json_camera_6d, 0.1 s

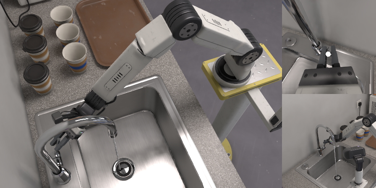R -258 154 884, -66 75 9, -71 -66 26, 11. Camera 973, 1 -50 -87
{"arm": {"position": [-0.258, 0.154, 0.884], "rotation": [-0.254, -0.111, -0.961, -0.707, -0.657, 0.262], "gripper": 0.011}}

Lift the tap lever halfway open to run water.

{"arm": {"position": [-0.257, 0.155, 0.885], "rotation": [-0.254, -0.099, -0.962, -0.708, -0.659, 0.255], "gripper": 0.000}}
